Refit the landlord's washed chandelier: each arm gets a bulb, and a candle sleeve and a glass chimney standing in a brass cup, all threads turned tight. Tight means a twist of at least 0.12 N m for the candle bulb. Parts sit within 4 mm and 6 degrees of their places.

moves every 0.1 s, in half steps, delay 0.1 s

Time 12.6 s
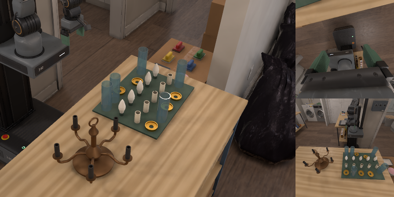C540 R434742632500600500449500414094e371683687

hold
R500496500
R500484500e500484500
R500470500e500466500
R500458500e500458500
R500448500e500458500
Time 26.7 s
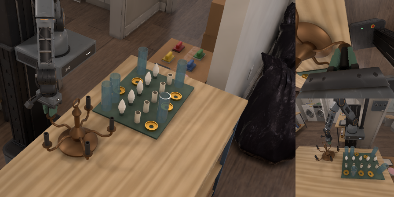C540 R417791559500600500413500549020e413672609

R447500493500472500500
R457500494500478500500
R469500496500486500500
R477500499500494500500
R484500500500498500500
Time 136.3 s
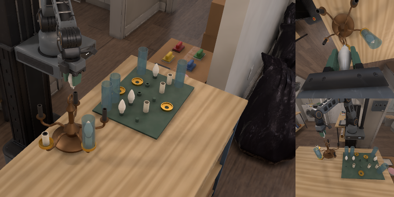C540 R444735543500600501582500443032e419664623

R443500431497466500500
R442514433498464499500
R445530436500464500500
R449552439499468502500
R456570448499472502500
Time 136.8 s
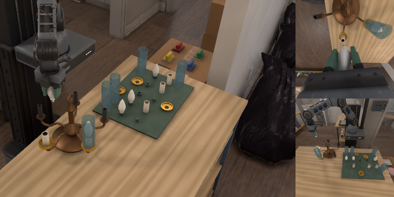C540 R427741523500600500597500476032e415675606

R468582461499478502500
R480588474497486500500
R491582486498492499500
R495570493500496500500
R498554499
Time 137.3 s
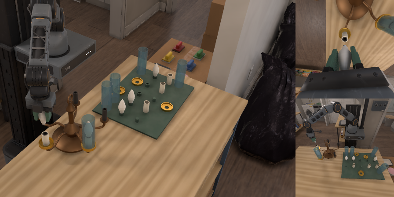C540 R421762517500600500599500489032e413685596

R500538500
R502518501
R502506501
hold
hold
hold
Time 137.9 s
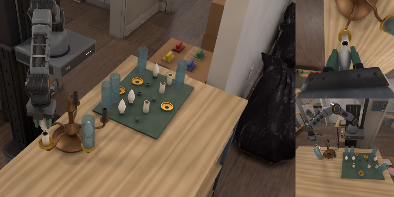C540 R421768517500600500599500489032e414687595

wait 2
R500502500
R500506500
R501510498
R501512498
R501512498
R500510500
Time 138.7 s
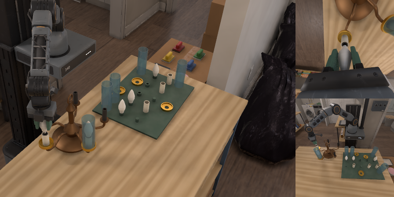C540 R421770517500600500599500489032e414688594

R500510500
R500510500
R500508500
R500498500
hold
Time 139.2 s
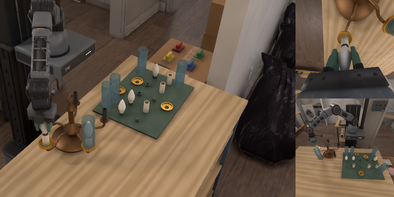C540 R421772517500600500599500489032e414689594

hold
hold
hold
hold
R500502500500544500500
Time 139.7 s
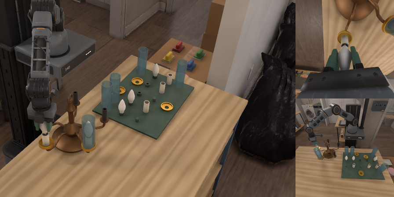C540 R421772516500600500599500489032e414689594

R500502500500586500500
R500502500500600500500
R500500500500600500500
R500500500500600500500
R500500500498602499500
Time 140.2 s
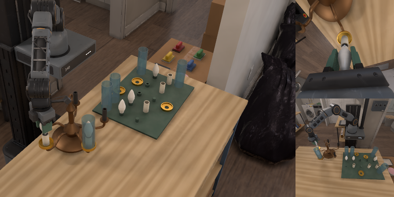C540 R421772517500600500552500415032e414689594

R500500500498602499500
R500500500500602500500
R500500500501602498500
R500502500501602498500
R500500500500602500500
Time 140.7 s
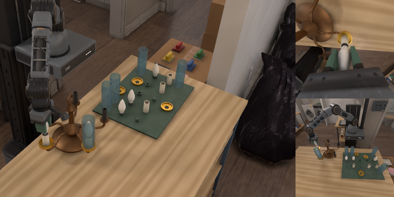C540 R421772517500600500467500406032e414689594

R500500500500602500500
R500500500500602500500
R500500500500600500500
R500500500500600500500
R500500500500598500500
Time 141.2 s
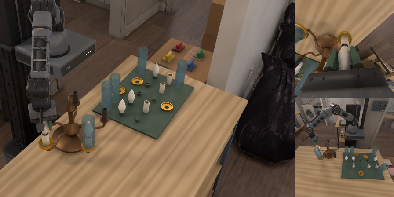C540 R421772517500600500401500484032e414689594

R500500500500574500500
R500500500500546500500
R500500500500534500500
R500500500500534500500
R500500500500534500500
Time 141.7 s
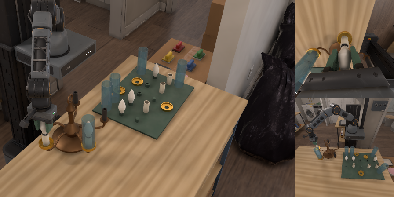C540 R421772517500600500406500534032e414689594

R500500500500538500500
R500500500498562499500
R500500500498588499500
R500500500500600500500
R500500500498602499500
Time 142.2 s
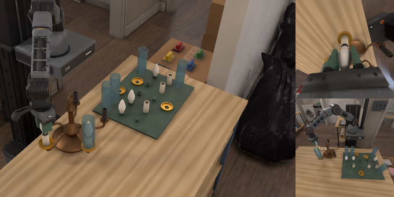C540 R421772517500600500448500586032e414689594

R500500500498602499500
R501500498500602497500
R501500498500600497500
R500500500498600499500
R498500499500602500500
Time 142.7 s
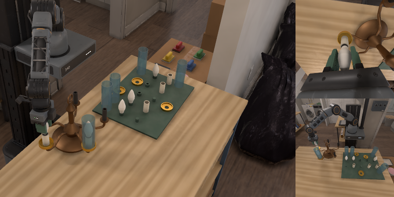C540 R421773517500600500542500591032e414689594

R498500499500602500500
R498500499500602500500
R500500500500594500500
R500500500498558499500
R500500500500520500500
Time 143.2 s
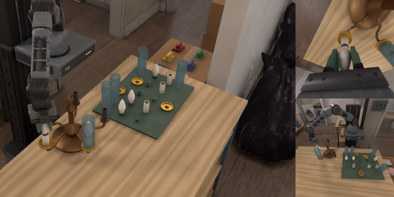C540 R421773517500600499595500530032e414689594

hold
hold
R500500500500500500510
R500500500500500500508
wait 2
R500500500500494500500
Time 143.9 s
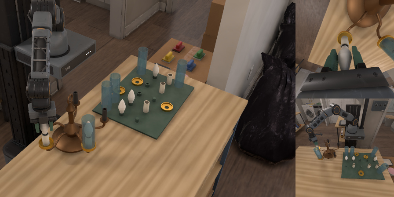C540 R421773517500600500596500528042e414689594

R500500500500456500500
R500500500500416500500
R500500500500402500500
R500498500500398500500
R500498500500398500500
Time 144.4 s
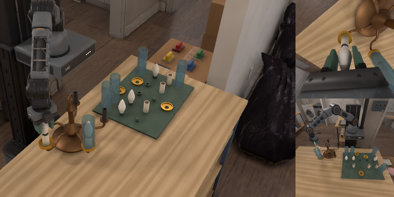C540 R421773517500600500561500579040e414689594

R500500500499398502500
R500500500499398502500
R500500500502398501500
R500500500502398501500
R500500500500398500500
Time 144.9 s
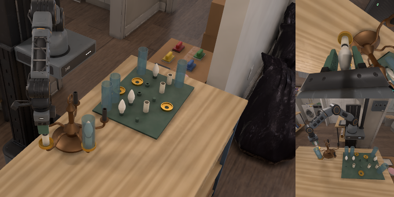C540 R421773517500600500468500595040e414689594

R500500500500398500500
R500500500500398500500
R500500500500398500500
R500500500500398500500
R500500500500396500500
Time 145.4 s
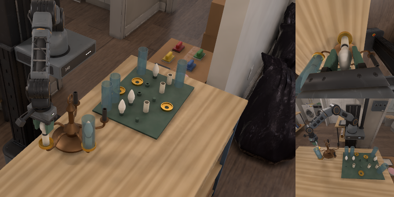C540 R421773517500600500403500525040e414689594

R500500500499396502500
R500500500499398502500
R502500501500398500500
R500500500500398500500
R500500500500398500500
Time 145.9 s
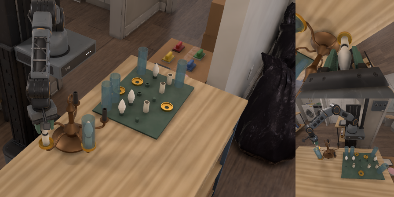C540 R421773517500600500426500433040e414689594

R500500500499398502500
R500500500499398502500
R500498500502398501500
R500500500502398501500
R500500500500398500500
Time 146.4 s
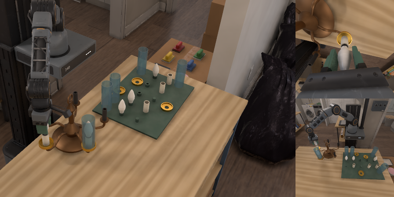C540 R421773517500600500515500401040e414689594

R500500500500398500500
R500500500500398500500
R500500500500398500500
R500500500500398500500
R500498500498406499500
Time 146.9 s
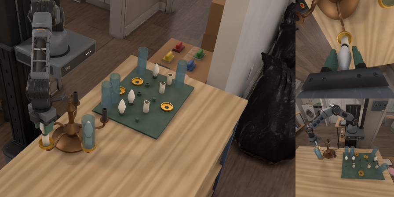C540 R421773516500600500586500450040e414689594

R500500500498442499500
R500500500499480502500
hold
hold
R500500500500500500488
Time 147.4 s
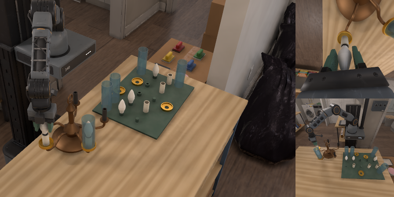C540 R421773516500600500600500493040e414689594

hold
hold
hold
hold
hold
R500500500500508500500
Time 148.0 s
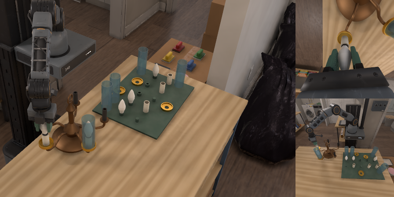C540 R421773516500600500600500493032e414689594

R500500500501544498500
R500500500501584498500
R500500500500600500500
R502500501500602500500
R502500501498602499500
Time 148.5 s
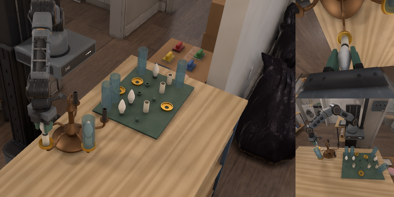C540 R421773517500600500577500436032e414689594

R502500501498598499500
R502500501501572498500
R501500498501546498500
R501500498498536499500
R501500498498534499500
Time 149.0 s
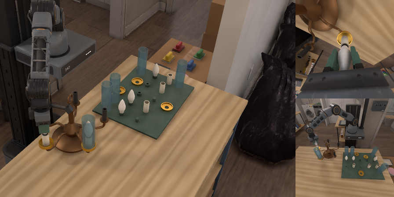C540 R421773517500600500517500401032e414689594

R501500498500534500500
R501500498500538500500
R501500498498562499500
R501500498498590499500
R501500498500600500500
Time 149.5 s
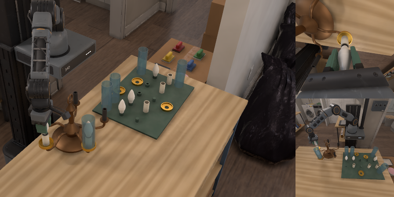C540 R421773517500600500478500402032e414689594

R501500498500602500500
R501500498498602499500
R501500498498602499500
R501500498498602499500
R500500497500602500500
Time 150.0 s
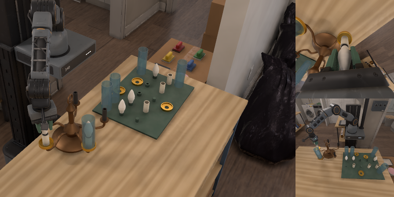C540 R421773517500600500404500473032e414689594

R500500497500604500500
R500500497498604499500
R500500497498602499500
R500500497498602499500
R500500497498602499500
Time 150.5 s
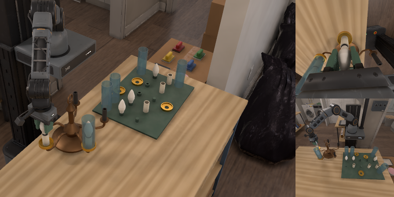C540 R421773517500600500419499558032e414689594

R500500497498602499500
R498500499498602499500
R498500499498602499500
R498500499498604499500
R498500499498604499500
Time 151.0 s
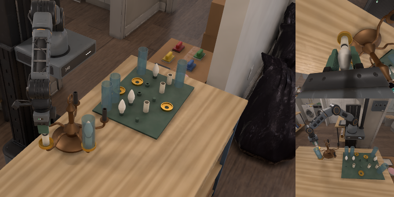C540 R421773517500600500514500599032e414689594

R498500499500602500500
R498500499500602500500
R500500500500602500500
R500500500500596500500
R500500500500558500500
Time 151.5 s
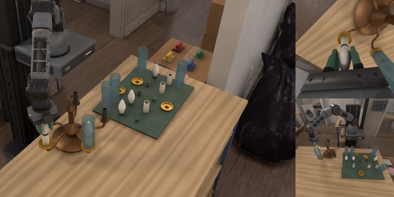C540 R421773517500600500590500543032e414689594

R500500500500520500500
hold
hold
R499500502500498500510
R499500502500498500508
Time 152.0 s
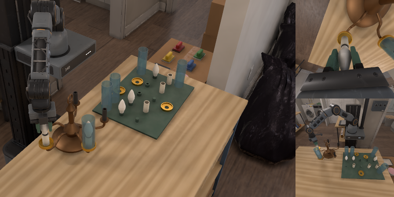C540 R421773517500600500596500527032e414689594

R499500502500500500500
R500500500
R501500498500494500500
R500500500500456500500
R500500500500416500500
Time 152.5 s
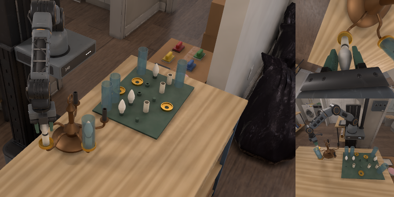C540 R421773517500600500594500534040e414689594

R500500500500400500500
R500500500500398500500
R500500500500398500500
R500500500499398502500
R500500500499398502500
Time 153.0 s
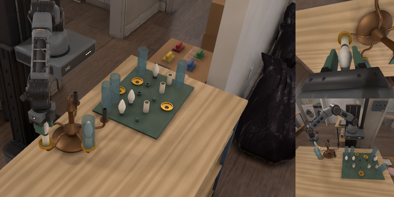C540 R421773517500600500527500596040e414689594

R500498500500398500500
R500500500500398500500
R500500500500398500500
R502500501500396500500
R500500500500396500500
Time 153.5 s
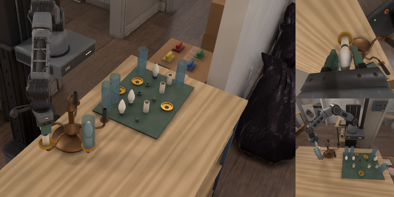C540 R421773517500600500442500581040e414689594

R500500500500398500500
R500500500500398503500
R500500500499398502500
R500500500500398500500
R500500500500398500500
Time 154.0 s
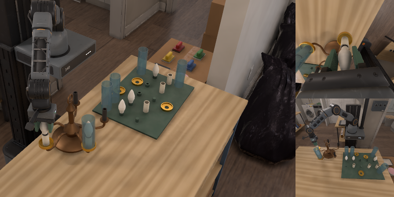C540 R421773517500600500401500486040e414689594

R500500500500398500500
R500500500500398500500
R500500500499398502500
R500500500499398502500
R500498500500396500500
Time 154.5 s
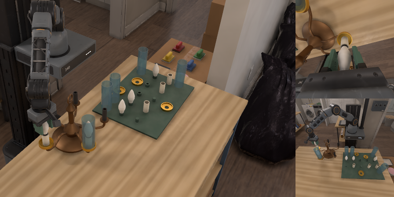C540 R421773516500600500449500414040e414689594

R500500500500396500500
R500500500499398502500
R502500501499398502500
R500500500500398500500
R500500500500398500500
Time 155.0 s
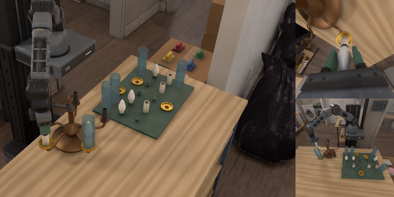C540 R421773517500600500544500410040e414689594

R500500500499398502500
R500500500499398502500
R500500500500404500500
R500500500500442500500
R500500500500482500500
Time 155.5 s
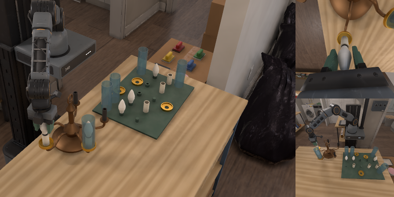C540 R421773516500600500600500490040e414689594

hold
R500500500500500500500
hold
R500498500500500500488
hold
R500500500
hold
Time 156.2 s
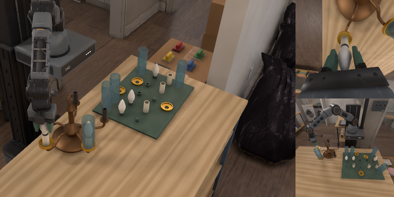C540 R421773516500600500600500494040e414689594

hold
hold
R500500500500508500500
R500500500500544500500
R500500500500582500500
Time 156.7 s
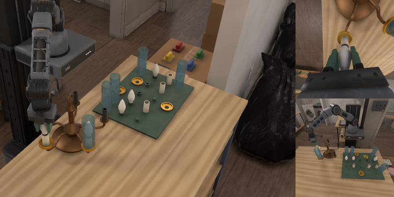C540 R421773517500600500599500486032e414689594

R500500500500600500500
R500500500500602500500
R500500500500602500500
R500500500501602498500
R501500498501602498500
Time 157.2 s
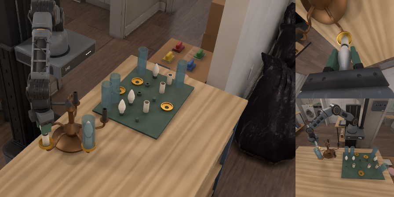C540 R421773517500600500538500407032e414689594

R501500498500604500500
R501500498500604500500
R501500498500602500500
R501500498498602499500
R501500498498602499500
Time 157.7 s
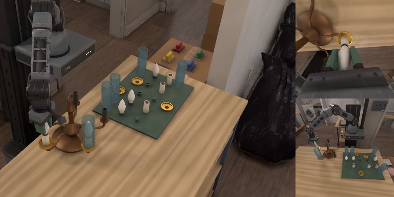C540 R421773517500600500443500418032e414689594

R501500498500602500500
R501500498500602500500
R501500498498602499500
R500500497498604499500
R500500497500604497500
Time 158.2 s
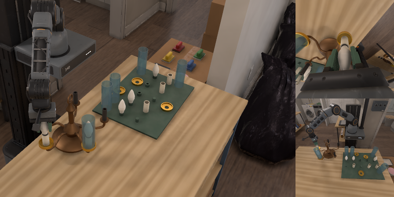C540 R421773517499600500400499503032e414689594

R500500497498602499500
R500500497498602499500
R500500497498602499500
R500500497498602499500
R500500497498604499500
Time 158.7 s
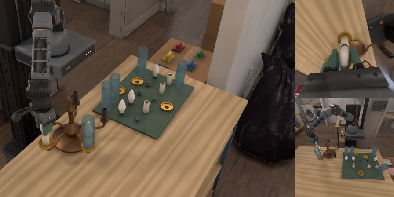C540 R421774517499600500447499585032e414689594

R500500497498604499500
R498500499498602499500
R498500499498602499500
R498500499498602499500
R498500499498602499500
